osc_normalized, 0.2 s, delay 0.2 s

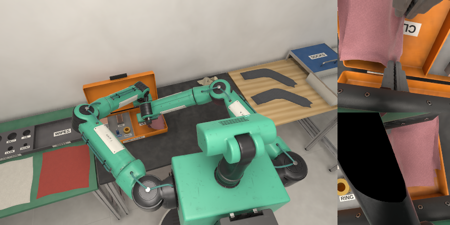R 596 224 78, 37 4 -93, 12 -99 0, 2. L 693 238 75, 16 3 -99, -12 99 1, 2. Base. Camera -169 224 1142, 60 -10 -79, -17 -98 0

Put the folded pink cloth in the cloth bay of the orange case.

[-0.014, 0.100, -0.072, 0.000, 0.000, 0.000, 0.97, -0.014, 0.097, -0.068, 0.000, 0.000, 0.000, 0.95, 0.000, 0.000, 0.000]
